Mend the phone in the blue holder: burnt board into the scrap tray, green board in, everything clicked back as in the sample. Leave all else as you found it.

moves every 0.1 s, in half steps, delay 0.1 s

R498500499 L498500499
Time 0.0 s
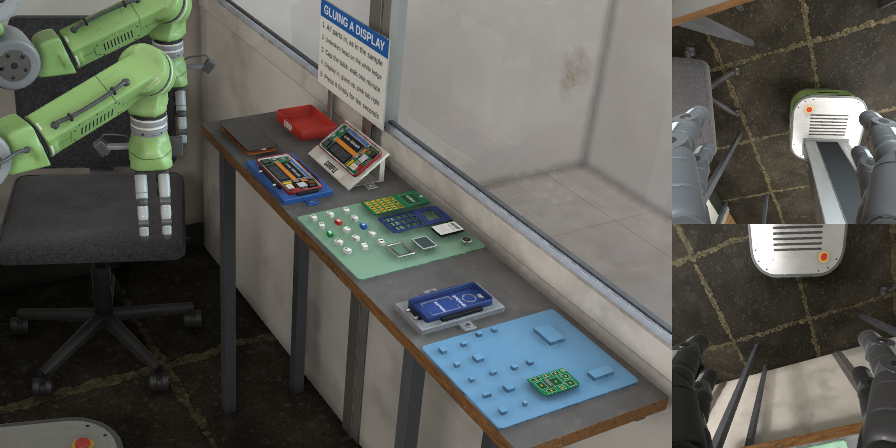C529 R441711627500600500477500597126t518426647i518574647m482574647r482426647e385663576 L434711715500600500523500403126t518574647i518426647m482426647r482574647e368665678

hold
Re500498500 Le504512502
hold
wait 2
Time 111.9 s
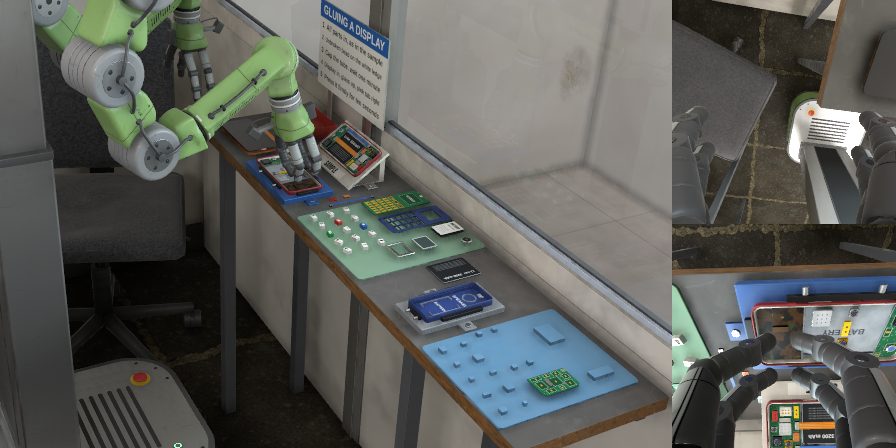C529 R501726704523597513451500587012t518486647i518514647m482514646r482486647e434690645 L432719790500600500559500419126t518574647i518426647m482426647r482574647e387681733

R498508500
R499516498
R499514498
R500510498502500500500
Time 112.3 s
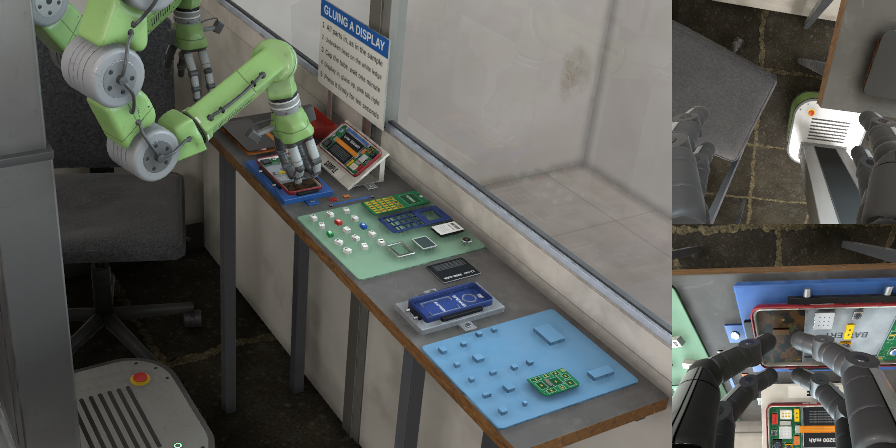C529 R501728704523597512451501587012t518486647i518514647m482514646r482486647e434690645 L432719791500600500559500419126t518574647i518426647m482426647r482574647e387681733

R500508500
R498506500
hold
hold
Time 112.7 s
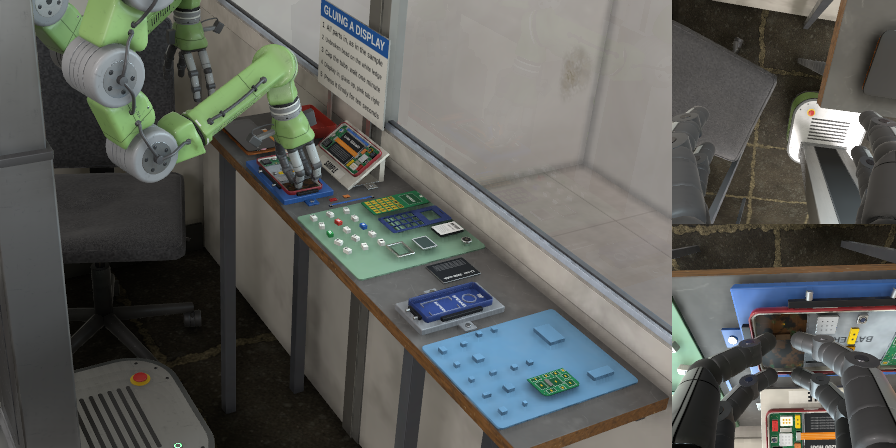C529 R501730704523597513451500587012t518486647i518514646m482514646r482486647e433691645 L432719791500600500559500419126t518574647i518426647m482426647r482574647e387681733

Rt500503500i500498500m500497500r500503500
Rt500505500i500496500m500495500r500505500
hold
Rt500505500i500495500m500495500r500505500
Rt500505500i500495500m500495500r500505500
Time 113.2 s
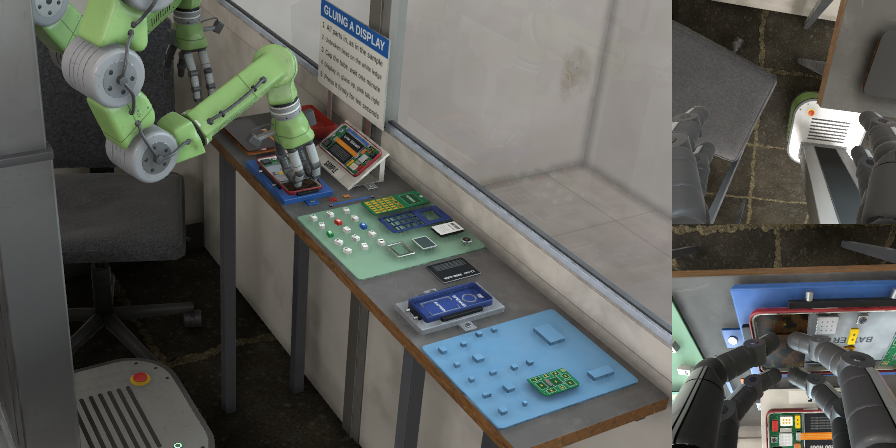C529 R501730704523597513451500587004t518491647i518511647m482509647r482491647e433691645 L432719790500600500559500419126t518574647i518426647m482426647r482574647e387681733

Rt500505500i500495500m500495500r500505500
Rt501500500i500494500
Rt500507496i500490495m500490495r500510495
Rt500515492i500480489m500480489r500520489
Rt500522488i500472482m500472482r500528482
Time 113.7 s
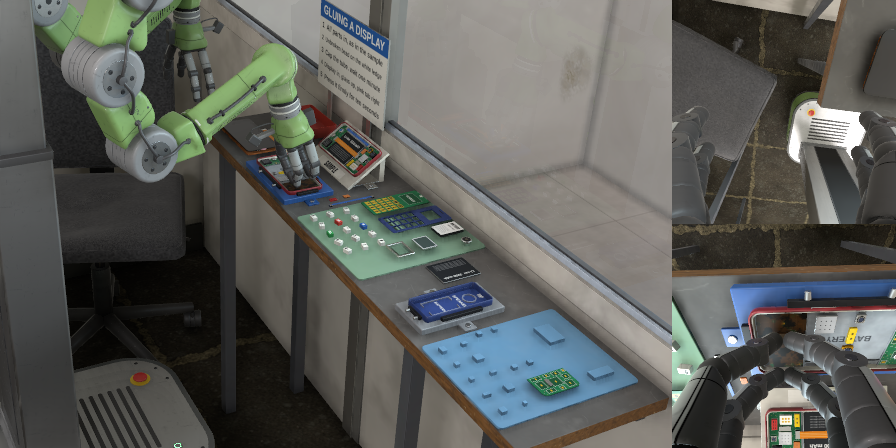C529 R501730704523597513451500587000t518492647i518508647m482505646r482495646e434691645 L432719791500600500559500419126t518574647i518426647m482426647r482574647e387681733

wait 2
Rm500474484
hold
R499502498
R499498498
R499492498
R499484498t500519490i500475485m500477486r500523486
R498482500t500513494i500483491m500485492r500515492
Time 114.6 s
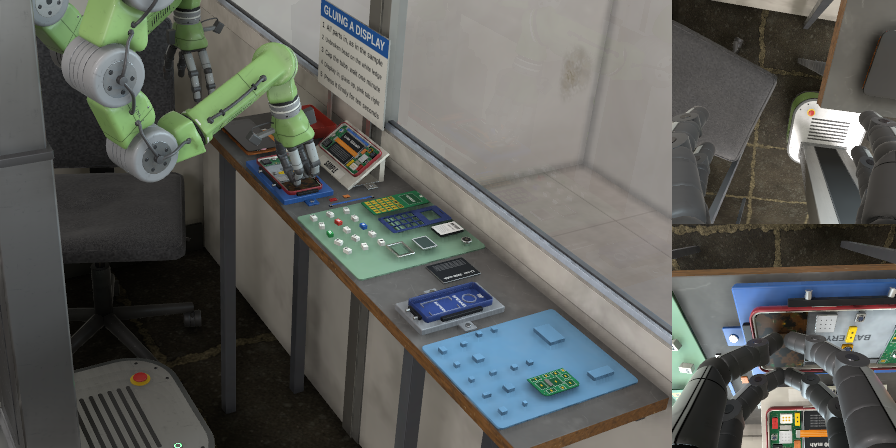C529 R501728704523597513451500587000t518492647i518508647m482505646r482495646e434690645 L432719791500600500559500419126t518574647i518426647m482426647r482574647e387681733

R498488500t500510495i500487493m500489494r500511494
hold
Rm500488494r500512494
hold
R500496500
